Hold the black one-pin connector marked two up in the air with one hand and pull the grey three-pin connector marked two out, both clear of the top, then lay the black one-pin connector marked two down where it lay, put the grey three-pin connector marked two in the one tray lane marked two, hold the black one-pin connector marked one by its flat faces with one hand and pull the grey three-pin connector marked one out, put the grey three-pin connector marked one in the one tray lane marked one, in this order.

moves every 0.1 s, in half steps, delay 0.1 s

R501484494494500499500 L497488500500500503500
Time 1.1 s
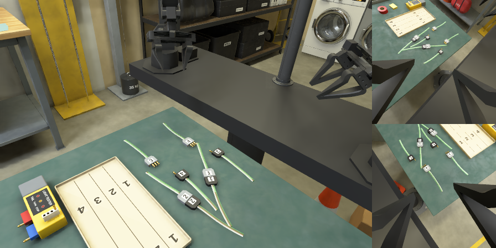C536 R491583434513585448403500475066 L573564371431572510516501599066

R501486487 L487494495500500500500
R499490474497498500500 L472506485497502495500
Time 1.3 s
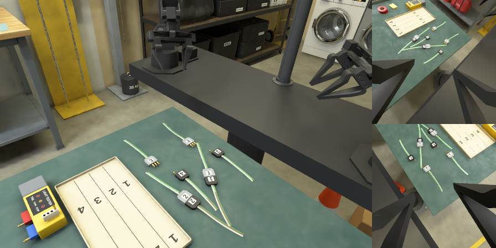C536 R491583434513584448403500475066 L573564371431572510516501599066

R502494452499492498500 L449524470496504488500
R508496425499488496500 L423542454496508481500
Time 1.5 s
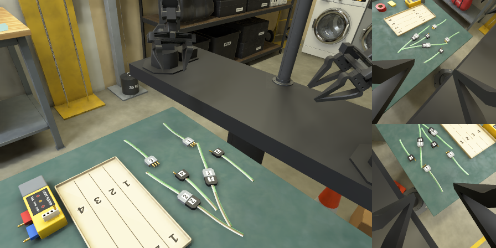C536 R491583433514585449403500474066 L571566370434574511518502598066

R513496405499486491500 L405558443498510477500
R518500391498484487500 L394568438500514476500
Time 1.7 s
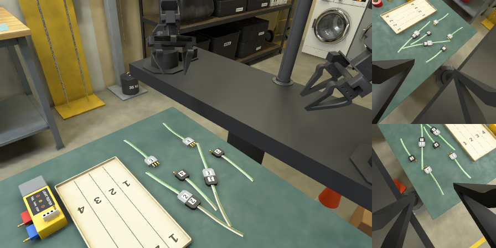C536 R492585428517585451405501470066 L566571367439579511521502598066

R521500384495480486500 L390572436502518479500
R522500379492480486482 L387574435504522485482
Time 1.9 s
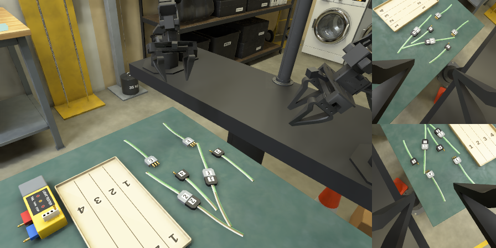C536 R494586420522585453406504465066 L558578362447584513525501597066

R523498378490478485500 L384574433506524491500
R523496378487478485500 L381574433506524498500
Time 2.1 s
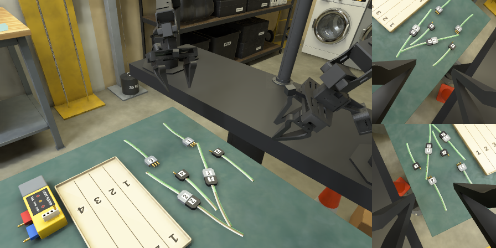C536 R496588411527584454409507459052 L550585357453586518532498595049

R522496379484478484500 L379574434506524505500
R522496379481478484500 L378574432505526511500
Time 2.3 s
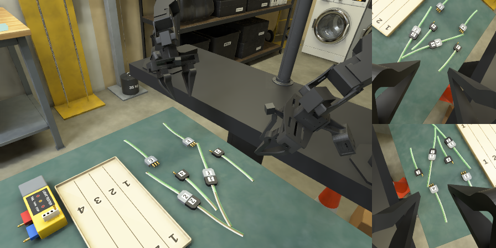C536 R499590403534582454412510453048 L542592352456587523540496592048

R521496384480480485500 L378570432503524515500
R520496394478484486500 L379568434503524518500
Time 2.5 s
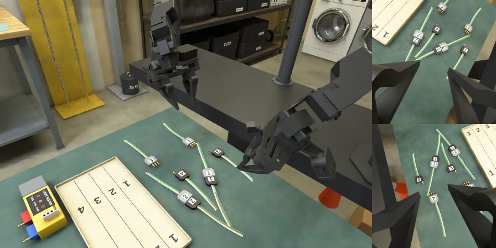C536 R501591394540579454416511447048 L533600347457586528547496588048

R523498412480488490500 L391562450501520519500
R530500432484490492500 L404554473500518517500
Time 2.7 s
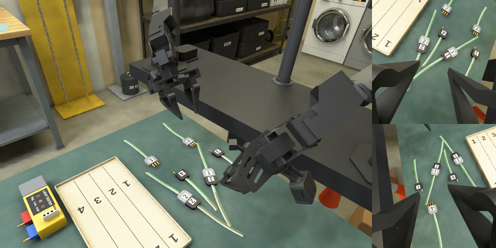C536 R503593387545576453419512442048 L524606343456584531553497585048

R528498450 L425540492499512516500
R527492466 L445524502
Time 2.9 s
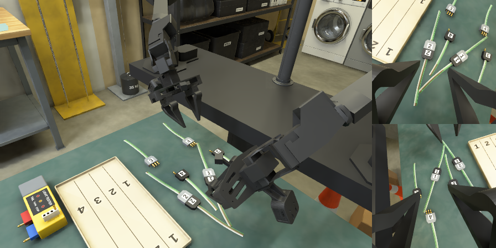C536 R504596382547574452421512440048 L518612341455583534557498582048

R524484478 L463508507
hold
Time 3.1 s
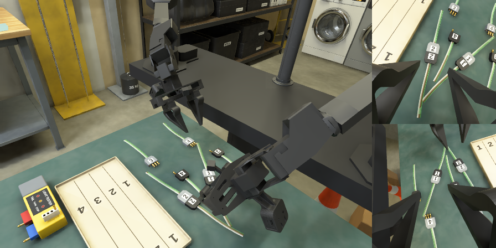C536 R506597380548574452421512440048 L515616341454582534559499581048

L480486502
hold
